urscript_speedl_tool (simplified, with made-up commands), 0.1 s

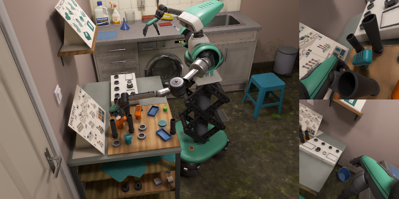R -25 758 1990, 1 98 -20, -100 -1 -10, 96, tips 15 -12 123, 21 106 124, 4 106 125, -13 107 122, -28 104 102. L -273 1070 1301, 3 100 -2, 81 -3 -58, 23, tips 15 -19 124, 15 -70 126, 7 -44 69, -10 -41 61, -22 -40 55. Base. Camera 1118, -3 58 81, 100 6 0

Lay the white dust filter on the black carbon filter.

right: speedl(in_tool([0.000, 0.000, 0.000, 0.00, 0.00, 0.00]), a=5)
right: rq_move(0)
right: set_thumb([0.000, 0.000, 0.000])
right: set_index([0.000, 0.000, 0.000])
right: set_middle([0.000, 0.000, 0.000])
right: set_ring([0.000, 0.000, 0.000])
right: set_little([0.000, 0.000, 0.000])
left: speedl(in_tool([0.025, -0.033, -0.209, -0.31, -0.07, 0.42]), a=5)
left: rq_move(235)
left: set_thumb([0.000, 0.000, 0.000])
left: set_index([0.000, 0.000, 0.000])
left: set_middle([0.000, 0.000, 0.000])
left: set_ring([0.000, 0.000, 0.000])
left: set_little([0.000, 0.000, 0.000])
set_base([0.000, 0.000, 0.00])
